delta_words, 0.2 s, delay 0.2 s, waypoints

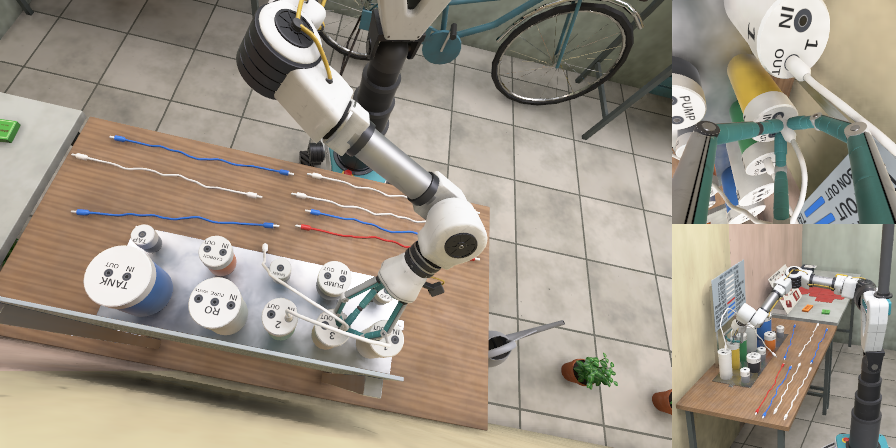R 112 714 81, -47 78 -41, -40 -60 -70, 7, tips 0 -8 196, 10 5 198, -12 2 198. Base. Camera 909, 12 92 38, 99 -13 0

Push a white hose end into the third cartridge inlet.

R down 1 tipright 1 close 7t500507498i484491493m519494493 B500500500
